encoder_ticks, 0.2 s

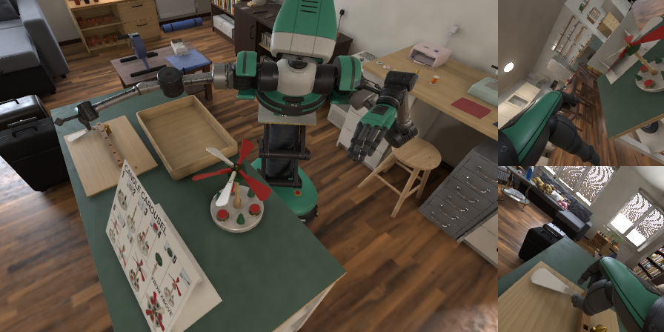R joints 102 83 -102 31 47 -81 94, 214 -905 58, -19 -22 -96, -72 -63 29, 11, tips 15 28 124, 15 66 125, 6 43 74, -10 40 66, -21 39 60. L joints 79 38 -20 114 64 -90 1, 556 148 310, 42 -6 -90, -65 67 -35, 96, tips 15 12 123, 21 -106 124, 4 -106 125, -13 -107 122, -28 -104 102. Torso joints 151. Base. Camera 1109 -154 834, -67 -2 -74, -5 100 2
3213,2994,889,2397,2588,1132,3121,11,15,28,124,15,66,125,6,43,74,-10,40,66,-21,39,60,2946,2484,1816,3349,2772,1020,2057,96,15,12,123,21,-106,124,4,-106,125,-13,-107,122,-28,-104,102,151,0,0,2048

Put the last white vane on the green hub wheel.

3214,2997,890,2404,2587,1129,3124,11,15,28,124,15,66,125,7,43,73,-10,40,66,-22,40,59,2946,2484,1817,3349,2772,1020,2057,96,15,12,123,21,-106,124,4,-106,125,-13,-107,122,-28,-104,102,151,0,0,2048
